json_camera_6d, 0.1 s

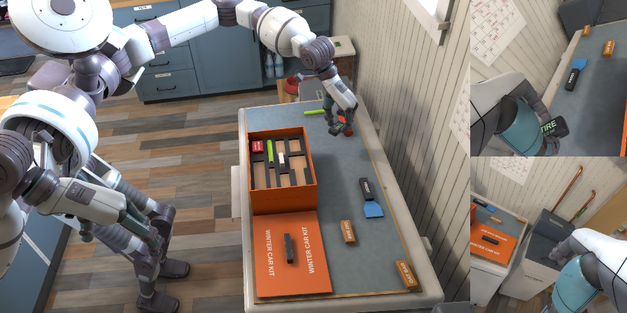R -219 156 748, 13 72 69, 97 4 -23, 119, tips 21 -14 152, 30 130 154, 6 130 155. L 343 -106 1315, 7 70 71, -74 -44 51, 15, tips 21 -34 153, 23 -83 154, 9 -56 78. Base. Camera 1018, -13 -71 -69
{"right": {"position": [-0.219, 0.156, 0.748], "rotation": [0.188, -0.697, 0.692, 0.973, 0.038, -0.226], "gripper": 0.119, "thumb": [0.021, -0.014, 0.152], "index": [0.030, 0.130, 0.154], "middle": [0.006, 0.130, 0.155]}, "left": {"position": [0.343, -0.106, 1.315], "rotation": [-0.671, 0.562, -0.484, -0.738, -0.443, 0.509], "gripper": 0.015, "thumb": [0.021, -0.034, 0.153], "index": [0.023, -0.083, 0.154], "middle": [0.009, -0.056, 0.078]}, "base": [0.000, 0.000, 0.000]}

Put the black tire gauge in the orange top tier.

{"right": {"position": [-0.219, 0.157, 0.748], "rotation": [0.188, -0.697, 0.691, 0.973, 0.039, -0.225], "gripper": 0.119, "thumb": [0.021, -0.014, 0.152], "index": [0.030, 0.130, 0.154], "middle": [0.006, 0.130, 0.155]}, "left": {"position": [0.332, -0.107, 1.311], "rotation": [-0.784, 0.478, -0.397, -0.618, -0.543, 0.569], "gripper": 0.000, "thumb": [0.022, -0.045, 0.150], "index": [0.025, -0.073, 0.152], "middle": [0.009, -0.056, 0.078]}, "base": [0.000, 0.000, 0.000]}
